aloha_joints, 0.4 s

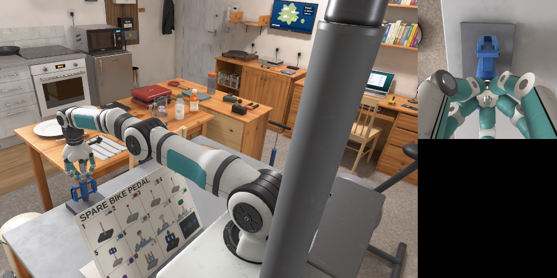R joints -1 80 24 -1 76 -126, 816 12 1023, -1 -1 -100, -60 80 -1, 19, tips 0 -17 146, 16 -5 147, 10 14 147, -10 14 146, -16 -6 146. Torso joints 852. Base. Camera -118 461 1721, 52 -71 -47, -78 -62 7
[-0.018, 1.400, 0.426, -0.013, 1.322, -2.197, 0.12, 0.000, -0.017, 0.146, 0.016, -0.005, 0.147, 0.010, 0.014, 0.147, -0.010, 0.014, 0.146, -0.016, -0.006, 0.146, 0.852, 0.000, 0.000, 0.000]

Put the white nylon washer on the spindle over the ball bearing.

[-0.018, 1.442, 0.387, -0.013, 1.320, -2.198, 0.02, 0.000, -0.013, 0.144, 0.008, -0.003, 0.143, 0.005, 0.009, 0.143, -0.005, 0.008, 0.143, -0.009, -0.003, 0.142, 0.852, 0.000, 0.000, 0.000]
